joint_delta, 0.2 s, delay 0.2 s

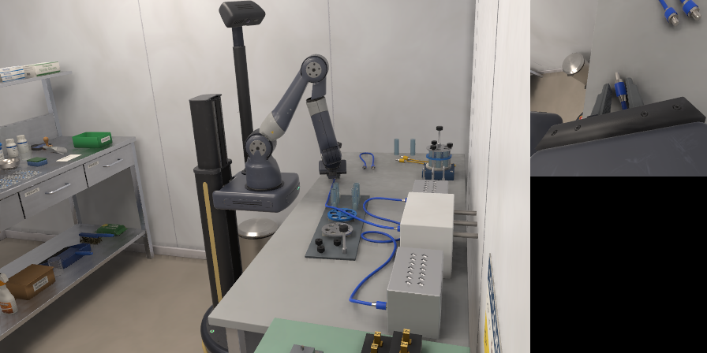R joints -9 44 123 -102 -52 -164, 299 213 19, -15 75 -64, 98 19 0, 28. Torso joints 509. Base. Camera 769 -1723 692, -36 88 -31, 93 35 -9

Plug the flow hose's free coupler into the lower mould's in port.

R500498500498500503472 B500500500
